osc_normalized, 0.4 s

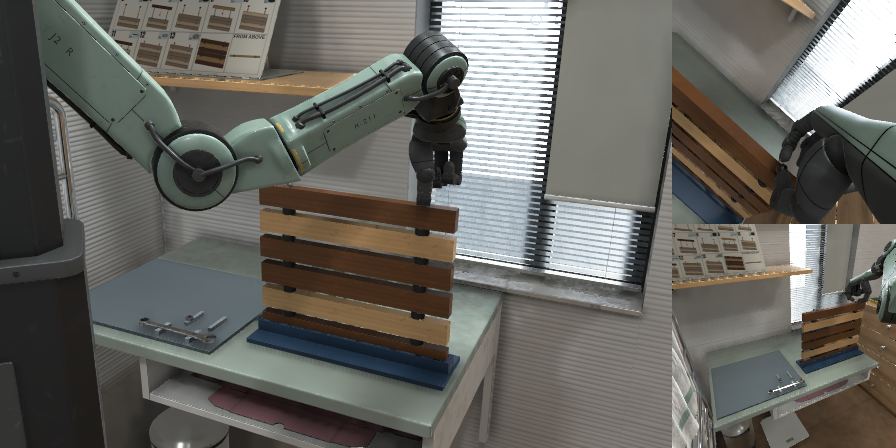R 159 -643 1041, 0 0 -100, 80 -61 0, 6, tips 20 36 129, 28 70 131, 8 54 86, -13 49 76. Base. Camera -745 -152 1342, 89 -33 -31, -34 -94 1

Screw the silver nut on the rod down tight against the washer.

[0.000, 0.000, 0.000, 0.000, 0.000, 0.000, 1.00, -0.012, 0.048, -0.002, 0.004, -0.047, -0.004, 0.000, 0.000, 0.000, 0.000, 0.000, 0.000, 0.000, 0.000, 0.000]
